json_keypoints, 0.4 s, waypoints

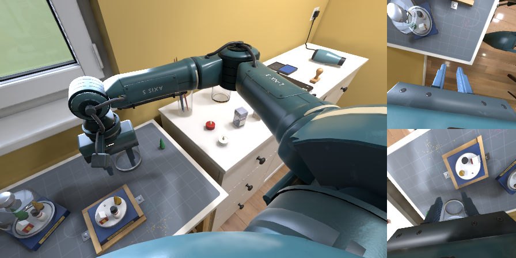R 422 -66 142, 1 0 -100, 15 99 1, 46. L 346 256 197, 0 0 -100, -100 -3 0, 26. Base. Camera 94 -50 530, 57 -44 -69, -61 -79 0
{"right": {"points": [420.2, -66.8, 261.7, 416.5, -98.8, 141.6, 426.5, -33.7, 142.0]}, "left": {"points": [345.9, 255.8, 317.0, 323.2, 255.0, 197.0, 368.9, 256.6, 197.1]}, "base": [0.0, 0.0, 0.000]}

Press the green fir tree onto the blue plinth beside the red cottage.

{"right": {"points": [503.1, -204.9, 255.6, 498.9, -237.7, 135.7, 508.8, -172.6, 135.6]}, "left": {"points": [346.0, 255.6, 316.9, 323.2, 254.9, 196.9, 369.0, 256.5, 196.9]}}
